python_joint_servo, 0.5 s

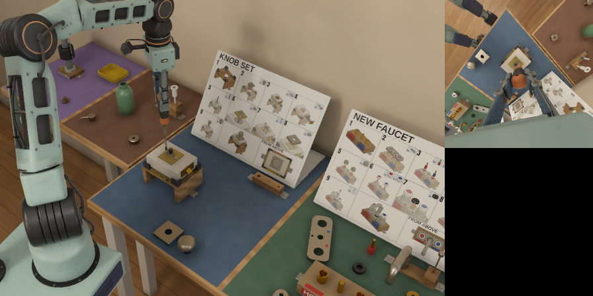R joints -44 28 -58 90 -156 -77 -154, 514 21 1105, -2 0 -100, 69 73 -1, 31. Torso joints 358. Base. Camera -475 -615 1963, 68 31 -66, 42 -91 1
arm.servo_j([-0.772, 0.493, -1.016, 1.570, -2.715, -1.337, -2.682])
arm.gripper.move(0.031)
torso.move(0.358)
base.move(0.000, 0.000, 0.000)

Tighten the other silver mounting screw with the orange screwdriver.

arm.servo_j([-0.777, 0.495, -1.023, 1.571, -2.709, -1.338, -2.728])
arm.gripper.move(0.000)
